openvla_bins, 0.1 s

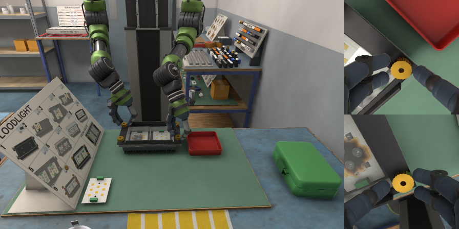R -202 31 938, -1 86 51, -96 -15 24, 26, tips 0 -22 145, 12 21 146, -12 21 146. L 24 78 859, -1 86 50, 64 39 -66, 26, tips 0 22 145, 12 -21 146, -12 -21 146. Base. Camera 1347, 1 -87 -50

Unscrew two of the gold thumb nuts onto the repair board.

128 128 128 128 129 128 51 128 128 128 128 128 128 128 128 128 128 128 128 128 128 128 53 128 128 128 128 128 128 128 128 128 128 128 128
